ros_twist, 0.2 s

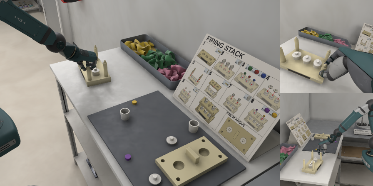R 536 -9 90, 22 34 -92, 84 -54 0, 8, tips 15 30 124, 16 61 125, 6 45 63. Base. Camera -92 -845 688, 62 52 -59, 65 -76 0

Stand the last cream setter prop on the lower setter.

twist: {linear: {x: -0.002, y: -0.001, z: 0.100}, angular: {x: 0.00, y: 0.00, z: 0.00}}
gripper: {position: 0.024}
thumb: {thumb_x: 0.000, thumb_y: -0.074, thumb_z: 0.001}
index: {index_x: 0.000, index_y: 0.081, index_z: 0.000}
middle: {middle_x: 0.000, middle_y: -0.008, middle_z: 0.016}
cmd_vel: {linear: {x: 0.000, y: 0.000}, angular: {z: 0.00}}
